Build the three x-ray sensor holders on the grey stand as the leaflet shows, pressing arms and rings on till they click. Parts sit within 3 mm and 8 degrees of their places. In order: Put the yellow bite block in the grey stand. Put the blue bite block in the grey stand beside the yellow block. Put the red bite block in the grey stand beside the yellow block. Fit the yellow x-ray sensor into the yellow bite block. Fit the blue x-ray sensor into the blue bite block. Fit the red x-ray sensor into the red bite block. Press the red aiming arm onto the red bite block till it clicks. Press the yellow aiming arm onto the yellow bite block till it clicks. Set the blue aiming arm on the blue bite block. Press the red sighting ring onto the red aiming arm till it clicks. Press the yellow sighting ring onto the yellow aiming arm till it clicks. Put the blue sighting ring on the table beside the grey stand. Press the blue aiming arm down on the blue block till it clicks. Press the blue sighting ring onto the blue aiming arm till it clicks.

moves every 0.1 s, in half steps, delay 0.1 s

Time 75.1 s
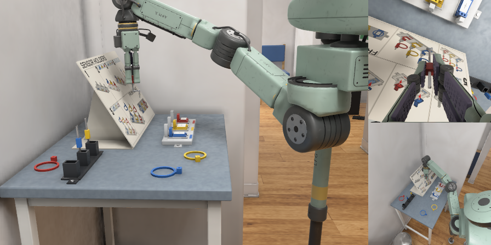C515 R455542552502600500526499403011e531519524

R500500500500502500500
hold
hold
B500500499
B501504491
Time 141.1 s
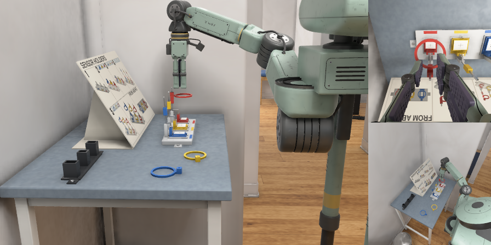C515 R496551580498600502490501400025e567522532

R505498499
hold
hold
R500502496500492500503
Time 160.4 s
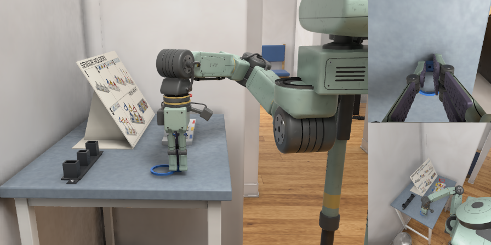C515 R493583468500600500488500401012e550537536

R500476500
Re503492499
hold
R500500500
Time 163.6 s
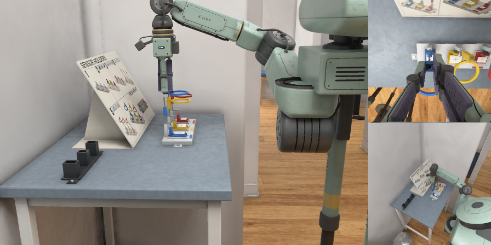C515 R483547535500600499508501600012e566521532

hold
hold
R500504500502502501500
R500508500
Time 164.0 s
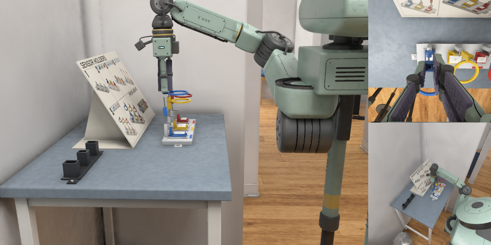C515 R483547536500600499508501600012e565522533

R500512500
R501512498
R501512498
R500510500
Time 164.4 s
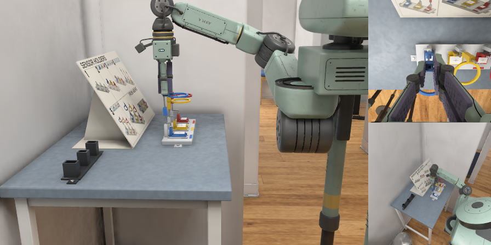C515 R483549536500600500509500600012e566523533

hold
R499512502
hold
hold
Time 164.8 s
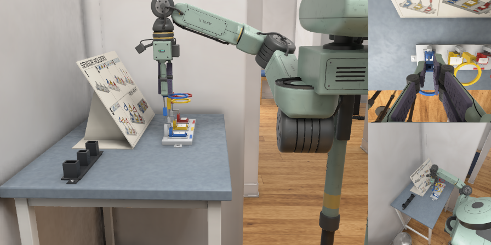C515 R482549535499600500509500600012e566524533

R502506501
R502500501
R500494500
R500490500
R500490500
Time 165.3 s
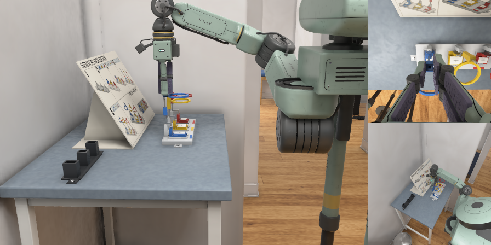C515 R483549536499600500509500600012e566523533

hold
hold
hold
R500502500
R500506500
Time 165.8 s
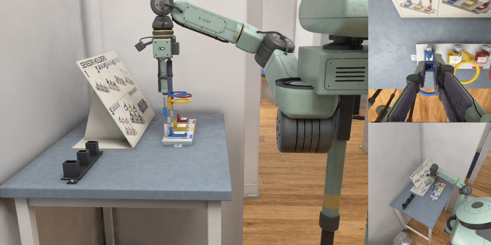C515 R483548536500600500509500600012e566523533

R500508500
R500510500
R500510500
R500508500
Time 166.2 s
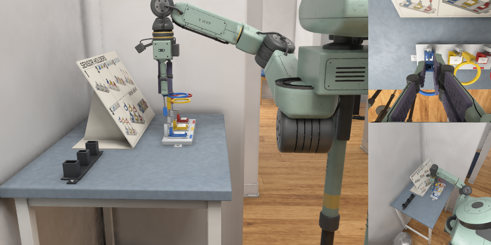C515 R483549536499600500509500600012e566523533

R500510500
R500512500
hold
hold
R501504503
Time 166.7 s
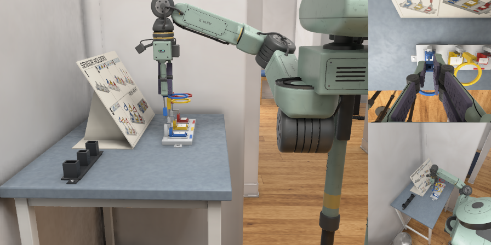C515 R483549535499600500509500600012e566524533

R502498501
R500492500
R500488500
hold
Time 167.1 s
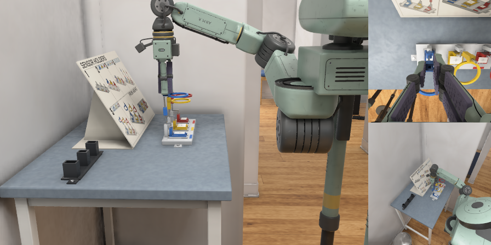C515 R483548535500600500509500600012e566523533

R500496500
hold
hold
R498504499
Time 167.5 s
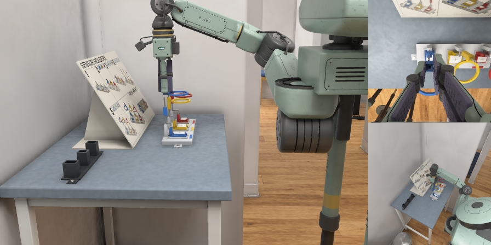C515 R483547535500600500509500600012e566522533

R497508501
R499510502
R500508500
R500508500502500501500
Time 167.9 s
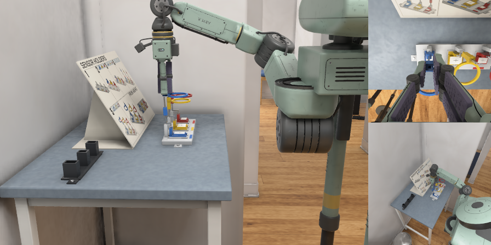C515 R482549536500600500509500600012e566523533

R500510500
R500510500
hold
hold
R501504503
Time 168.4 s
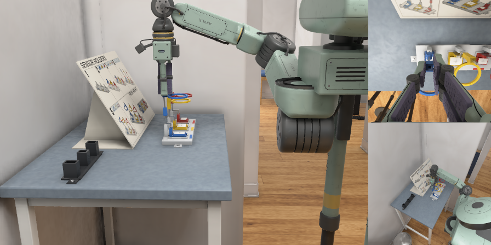C515 R482549535499600501509499600012e566523533

R502498501
R500492500
R500488500
R500490500
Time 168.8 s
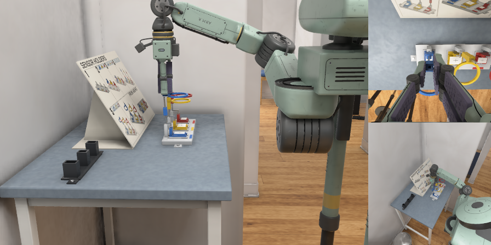C515 R482548535499600501509499600012e566523533

hold
hold
hold
R500504500
R502506501
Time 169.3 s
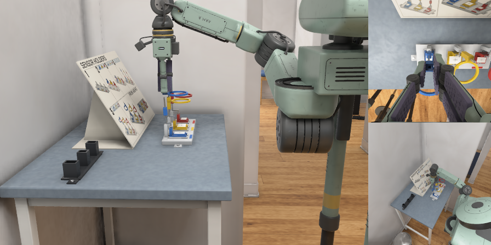C515 R482547535499600501509499600012e566522533

R503508499
R501510498
R500510500
R499508502
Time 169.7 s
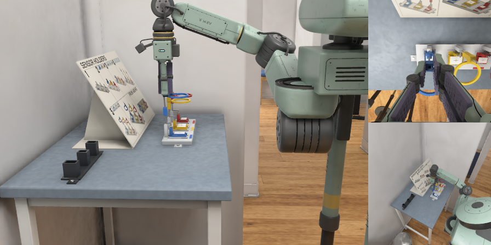C515 R483549535499600501509499600012e566523533

R500510500
hold
R502510501
R501510503
hold
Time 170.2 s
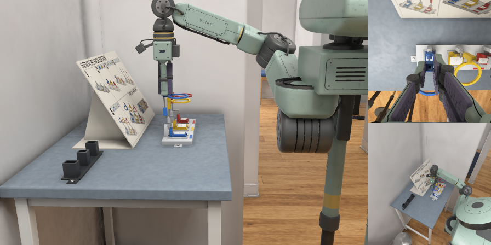C515 R483549535498600501509499600012e567524533

hold
R502504501
R502498501
R499492502
R500488500
R500490500
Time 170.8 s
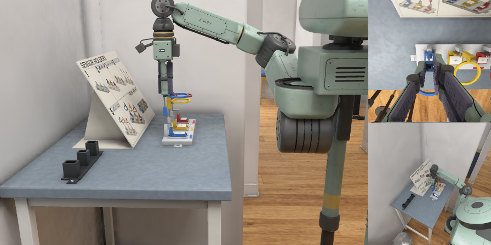C515 R483548536499600501509499600012e566523533

hold
hold
hold
R500502500
R500506500
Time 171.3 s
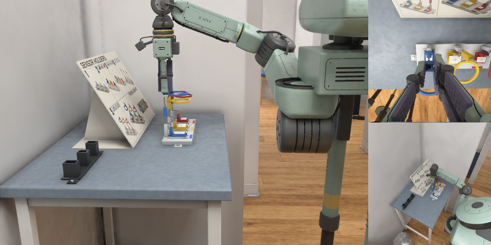C515 R483547535499600501509499600012e566522533

R500510500
R499510502
R499510502
R500508500
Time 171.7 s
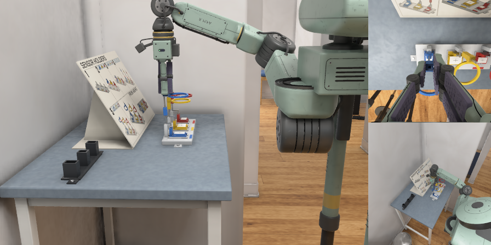C515 R483549536499600501509499600012e566523533

R500508500
R500510500
hold
hold
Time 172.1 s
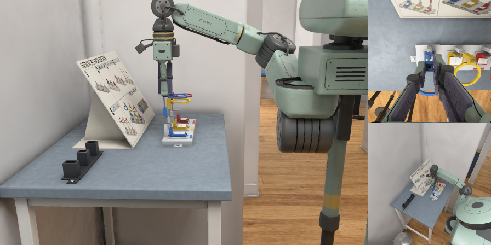C515 R482549535499600501509499600012e566523533

R501510503
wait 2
R502504501
R502498501
R499492502
R499488502
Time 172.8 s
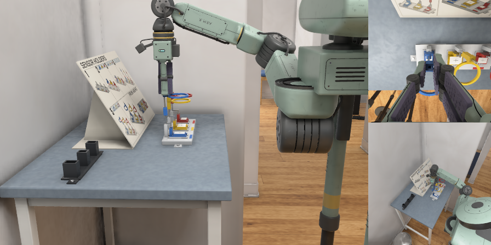C515 R483549536499600501509499600012e566523533

R500490500
hold
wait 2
R499502497
R499506497500498500500
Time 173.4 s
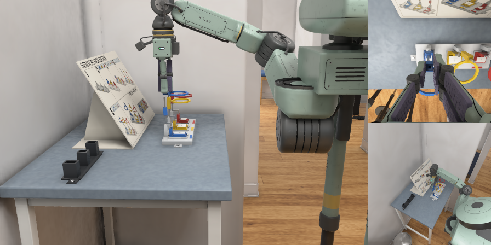C515 R483547536499600501509499600012e566522533

R499508497
R500510500
R500510500
R500510500
